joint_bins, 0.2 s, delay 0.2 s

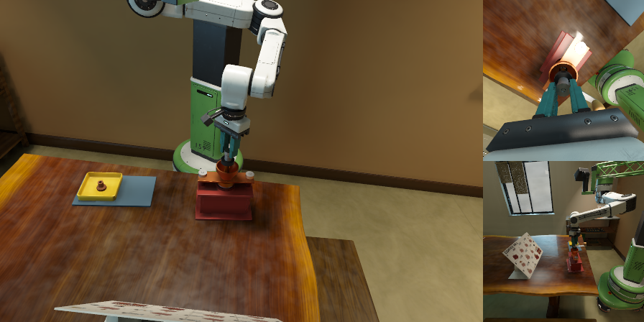R joints -127 86 106 106 -82 -76 -149, 446 396 241, 0 0 -100, -21 -98 0, 26. Torso joints 544. Base. Camera 1128 752 800, -72 -33 -61, -49 87 11

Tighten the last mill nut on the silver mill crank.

129 131 131 128 125 132 209 49 128 128 128 128
